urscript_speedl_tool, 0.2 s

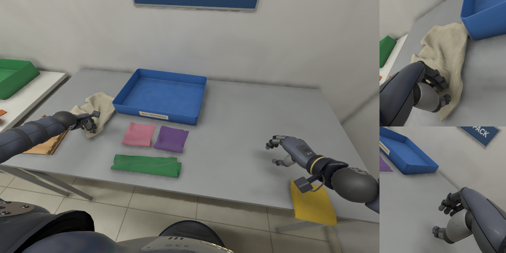R 297 493 260, -15 94 31, -19 -34 92, 36, tips 15 22 125, 21 72 125, 4 72 125, -13 73 122, -28 75 109. L -492 625 469, -1 100 2, 39 2 -92, 12, tips 15 -34 124, 21 -61 125, 4 -61 125, -13 -61 122, -28 -63 110. Base. Head 10 52. Camera 642, 0 79 61, 100 0 0

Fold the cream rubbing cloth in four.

speedl(in_tool([0.000, 0.000, 0.000, 0.00, 0.00, 0.00]), a=5) # right
rq_move(161) # right
set_thumb([0.000, 0.000, 0.000]) # right
set_index([0.000, 0.000, 0.000]) # right
set_middle([0.000, 0.000, 0.000]) # right
set_ring([0.000, 0.000, 0.000]) # right
set_little([0.000, 0.000, 0.000]) # right
speedl(in_tool([-0.005, 0.101, -0.001, 0.00, 0.00, 0.00]), a=5) # left
rq_move(211) # left
set_thumb([0.000, 0.000, 0.000]) # left
set_index([0.000, 0.000, 0.000]) # left
set_middle([0.000, 0.000, 0.000]) # left
set_ring([0.000, 0.000, 0.000]) # left
set_little([0.000, 0.000, 0.000]) # left
set_base([0.000, 0.000, 0.00])
set_head([0.00, 0.00])
